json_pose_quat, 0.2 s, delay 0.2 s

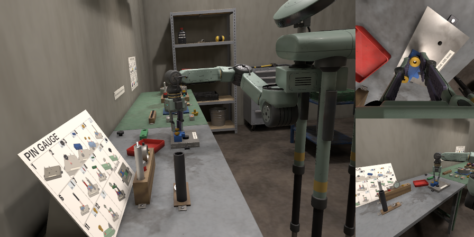R 677 -162 77, 0 0 -100, -78 -63 0, 24. Base. Camera 448 1100 446, 17 -95 -25, -99 -16 -7
{"arm": {"position": [0.677, -0.162, 0.077], "rotation": [0.001, -0.903, 0.430, 0.001], "gripper": 0.024}, "base": [0.000, 0.000, 0.000]}

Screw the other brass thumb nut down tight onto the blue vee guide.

{"arm": {"position": [0.678, -0.161, 0.077], "rotation": [0.002, -0.593, 0.805, 0.000], "gripper": 0.014}}
